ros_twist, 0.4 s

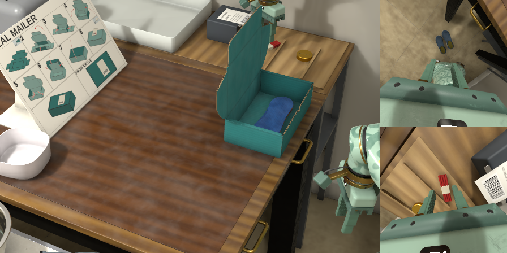R 369 -726 64, 0 1 -100, 43 -91 -1, 41. L 446 119 116, 9 -1 -100, -12 -99 0, 38. Base. Camera 926 943 1101, -14 -76 -63, -98 19 -1

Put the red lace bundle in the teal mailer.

right_twist: {linear: {x: 0.000, y: -0.001, z: -0.094}, angular: {x: 0.00, y: -0.01, z: -0.02}}
right_gripper: {position: 0.041}
left_twist: {linear: {x: 0.000, y: 0.000, z: 0.000}, angular: {x: 0.00, y: 0.00, z: 0.00}}
left_gripper: {position: 0.038}
cmd_vel: {linear: {x: 0.000, y: 0.000}, angular: {z: 0.000}}
